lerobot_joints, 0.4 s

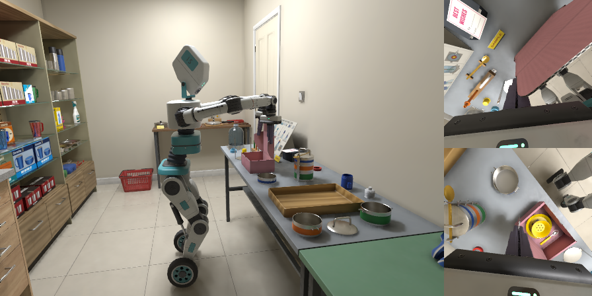R joints 104 23 -101 63 -76 91 -5, 579 -173 208, 0 0 -100, -70 72 0, 2. L joints 99 6 -91 47 -82 105 9, 559 95 216, -13 9 -99, -55 -84 -1, 2. Torso joints 343. Base. Camera 179 -1843 558, 5 97 -22, 100 -6 -3
{"right_j1.pos": 104.1, "right_j2.pos": 23.4, "right_j3.pos": -100.8, "right_j4.pos": 63.5, "right_j5.pos": -76.2, "right_j6.pos": 91.4, "right_j7.pos": -5.3, "right_grip.pos": 2, "left_j1.pos": 99.2, "left_j2.pos": 6.2, "left_j3.pos": -90.9, "left_j4.pos": 47.4, "left_j5.pos": -82.2, "left_j6.pos": 105.3, "left_j7.pos": 8.7, "left_grip.pos": 2, "t1.pos": 343.2, "forward.pos": 0.0, "left.pos": 0.0, "turn_left.pos": 0.0}

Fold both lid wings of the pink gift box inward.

{"right_j1.pos": 105.1, "right_j2.pos": 23.7, "right_j3.pos": -101.5, "right_j4.pos": 68.1, "right_j5.pos": -75.5, "right_j6.pos": 89.8, "right_j7.pos": 22.5, "right_grip.pos": 0, "left_j1.pos": 98.8, "left_j2.pos": 7.2, "left_j3.pos": -89.8, "left_j4.pos": 49.4, "left_j5.pos": -79.6, "left_j6.pos": 103.7, "left_j7.pos": 34.1, "left_grip.pos": 0, "t1.pos": 343.2, "forward.pos": 0.0, "left.pos": 0.0, "turn_left.pos": 0.0}
